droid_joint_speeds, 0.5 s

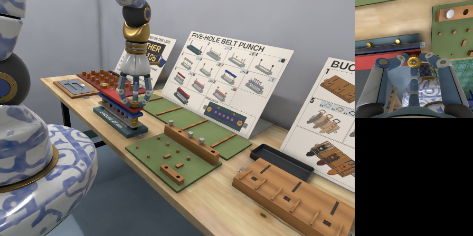R joints -5 12 10 125 -2 43 144, 401 88 116, 0 1 -100, -60 -80 -1, 26, tips 0 -21 147, 18 10 148, -19 11 148. Torso joints 496. Base. Camera 29 -448 386, 66 61 -44, 71 -69 10

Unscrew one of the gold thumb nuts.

[0.15, 0.01, 0.16, 0.00, -0.06, 0.01, -0.14, 0.94, 0.000, 0.038, -0.022, -0.048, -0.028, -0.036, 0.048, -0.029, -0.035, -0.001, 0.000, 0.000, 0.000]
